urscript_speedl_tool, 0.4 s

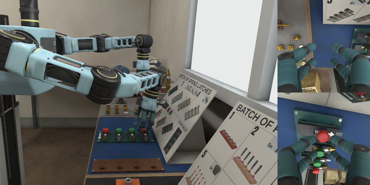R 28 361 878, -23 97 -7, 28 0 -96, 28, tips 18 -22 131, 19 23 131, -19 22 131, -19 -22 131. L 26 229 1093, 0 100 -1, 10 -1 -99, 30, tips 19 23 131, 19 -23 131, -19 -23 131, -19 23 131. Base. Camera 419, 1 24 97, 100 -4 0

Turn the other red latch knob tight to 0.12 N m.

speedl(in_tool([0.013, 0.032, -0.004, -0.51, 0.00, -2.08]), a=5) # right
rq_move(192) # right
set_thumb([0.000, 0.000, 0.000]) # right
set_index([0.000, 0.000, 0.000]) # right
set_middle([0.000, 0.000, 0.000]) # right
set_ring([0.000, 0.000, 0.000]) # right
speedl(in_tool([0.000, -0.001, 0.000, 0.00, 0.00, 0.00]), a=5) # left
rq_move(187) # left
set_thumb([0.000, 0.000, 0.000]) # left
set_index([0.000, 0.000, 0.000]) # left
set_middle([0.000, 0.000, 0.000]) # left
set_ring([0.000, 0.000, 0.000]) # left
set_base([0.000, 0.000, 0.000])
